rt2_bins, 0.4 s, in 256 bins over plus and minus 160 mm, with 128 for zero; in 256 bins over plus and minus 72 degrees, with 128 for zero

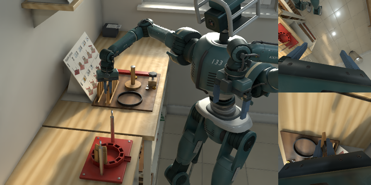R 326 -487 140, 2 0 -100, 94 -35 2, 13. L 334 319 479, 0 0 -100, 0 100 0, 110. Base. Camera 1185 964 1158, -51 -69 -52, -81 59 1

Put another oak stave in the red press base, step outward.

0 183 201 134 128 128 170 255 128 128 128 128 128 128 0 128 128 128
